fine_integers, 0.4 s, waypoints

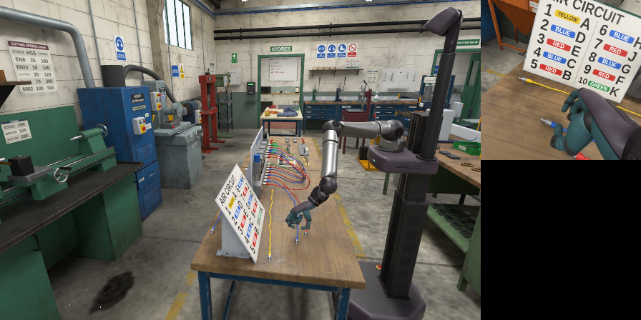R 557 481 55, 4 34 -94, 99 -11 0, 14, tips 17 26 107, 17 68 107, 6 43 74, -10 40 66, -22 39 59. Base. Camera 627 1512 709, 17 -94 -31, -99 -17 -2
55744,48144,5529,-21526,-19269,-3744,1431,1745,2616,10655,1744,6766,10748,619,4328,7391,-963,4028,6573,-2162,3870,5920,0,0,0

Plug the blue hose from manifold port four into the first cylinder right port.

55767,48307,2303,-21447,-19301,-3816,1425,1738,2582,10622,1748,6748,10741,620,4323,7405,-965,4043,6527,-2130,3851,5889,10,0,1
